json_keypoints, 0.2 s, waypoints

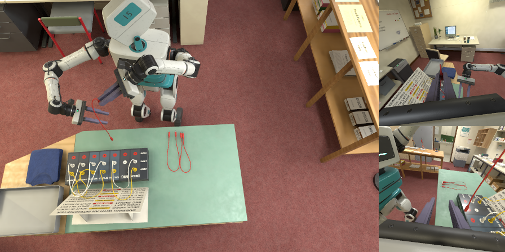R 473 -119 206, -11 86 -49, 99 13 0, 45. L 539 -8 576, 47 -73 -50, -84 -54 0, 11. Base. Camera 962 401 1507, -37 -3 -93, -15 99 2
{"right": {"points": [486.7, -222.9, 265.2, 441.2, -123.7, 205.8, 505.3, -115.3, 205.9]}, "left": {"points": [483.5, 79.1, 635.7, 526.5, -16.8, 575.7, 552.5, -0.2, 575.7]}, "base": [0.0, 0.0, 0.000]}

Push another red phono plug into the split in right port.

{"right": {"points": [487.9, -223.3, 265.1, 442.4, -124.1, 205.6, 506.6, -115.7, 205.7]}, "left": {"points": [483.5, 78.6, 635.0, 531.1, -14.4, 575.1, 548.0, -3.6, 575.1]}, "base": [0.3, -0.1, 0.000]}
